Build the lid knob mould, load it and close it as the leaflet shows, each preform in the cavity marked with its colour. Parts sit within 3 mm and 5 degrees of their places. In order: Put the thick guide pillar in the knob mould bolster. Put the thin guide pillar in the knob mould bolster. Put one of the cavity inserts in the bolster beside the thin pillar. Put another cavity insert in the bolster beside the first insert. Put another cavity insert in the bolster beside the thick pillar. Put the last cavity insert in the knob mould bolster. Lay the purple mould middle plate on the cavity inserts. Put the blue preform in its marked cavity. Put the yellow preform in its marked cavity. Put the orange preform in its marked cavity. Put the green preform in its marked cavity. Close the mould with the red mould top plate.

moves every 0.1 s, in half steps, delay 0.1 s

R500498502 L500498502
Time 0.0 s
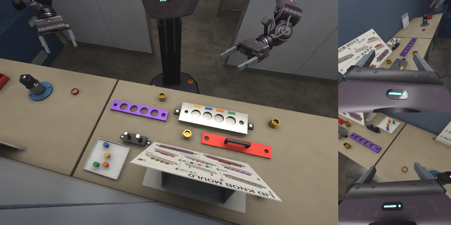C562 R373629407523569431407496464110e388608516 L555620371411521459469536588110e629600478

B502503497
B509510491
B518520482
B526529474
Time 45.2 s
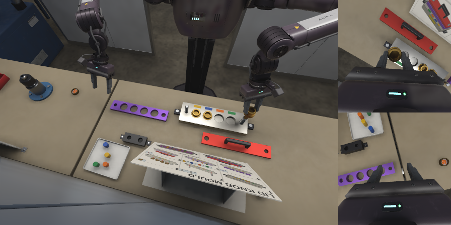C562 R417654366480586454409500541070e412589470 L578656335508594468403500476037e644571373

L450558507505500503500e438498458
L472562505e459522469
L490554503
L499536502
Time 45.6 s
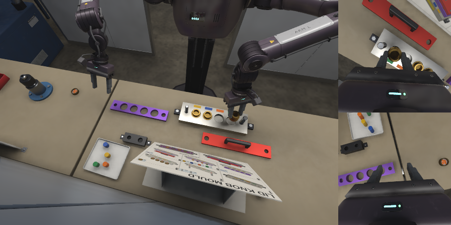C562 R417654367480586454409500541070e412589471 L568668336507596472403500476037e630568363

L501520504
L501508504
hold
hold
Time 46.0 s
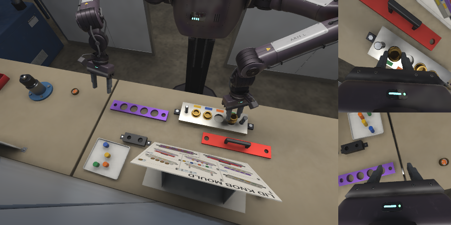C562 R417654367480586454409500540070e412589471 L568673336507596472403500476037e628571362

hold
L502502501
L502508501500502500500
L502512501
L501514502
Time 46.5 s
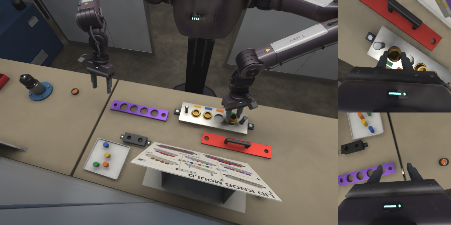C562 R417654367480586454409500541070e412589471 L568674336507596472403500477037e628572361

L501514502
L503514503
L502514501
L502510501
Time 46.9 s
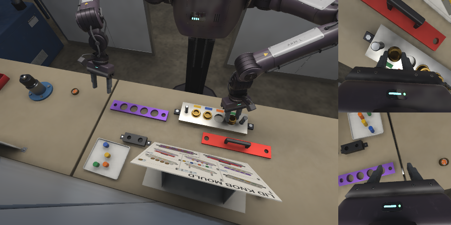C562 R417654367480586454409500541070e412589471 L568677336507596472403500477037e627574361

hold
hold
L502500501500500500510
L502500501500500500508
hold
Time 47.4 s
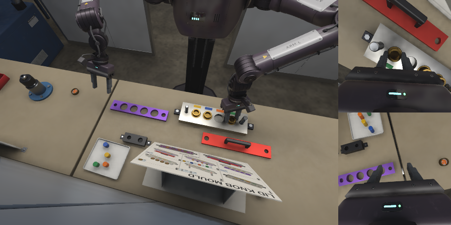C562 R417654367480586454409500541070e412589471 L568679336507596472403500477037e627575360

hold
L502496501
L501486502
L502472501
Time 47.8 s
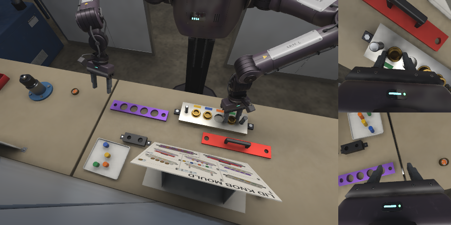C562 R417654367480586454409500541070e412589471 L568679336507596472403500477045e627575360

L505446497498504501500
L512424489498510499500
L523418471496516499500e540460533
L539422453494522500517e550468543
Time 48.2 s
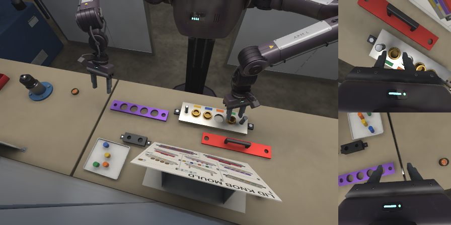C562 R417654367480586454409500541070e412589471 L569668335506595470402500481045e631570363

L553440433489528499500e560488548
L560462420485532500500e560506548
L563480415486532502500
L562490414486532502500
